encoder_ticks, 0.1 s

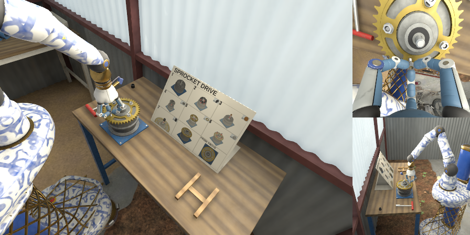R joints -76 -33 -123 128 -43 41 122, 260 -291 133, 1 0 -100, -75 -66 -1, 12, tips 0 -14 132, 12 7 132, -12 7 132. Torso joints 576. Base. Camera -305 -621 756, 69 6 -72, 15 -99 7
1187,1676,650,3504,1561,2514,3434,12,0,-14,132,12,7,132,-12,7,132,576,0,0,2048

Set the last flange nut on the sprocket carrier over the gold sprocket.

1179,1671,643,3504,1555,2512,3440,0,0,-11,131,9,5,129,-9,5,129,576,0,0,2048
